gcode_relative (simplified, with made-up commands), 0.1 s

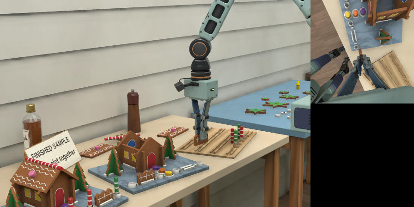R 427 110 107, 0 0 -100, 99 -13 0, 6. Base. Camera -417 1389 549, 61 -76 -22, -78 -62 -3

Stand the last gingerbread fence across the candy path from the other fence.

G91 G1 X-1.7 Y22.6 Z-2.3 A-0.2 B0.0 C-1.3 S4.1
